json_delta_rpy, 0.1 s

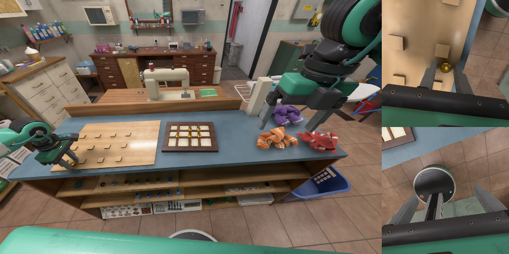R 385 -217 315, 0 0 -100, 0 -100 0, 110. L 402 553 27, 0 0 -100, -99 -14 0, 34. Base. Camera 136 7 531, 72 5 -69, 6 -100 0

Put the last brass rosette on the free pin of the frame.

{}
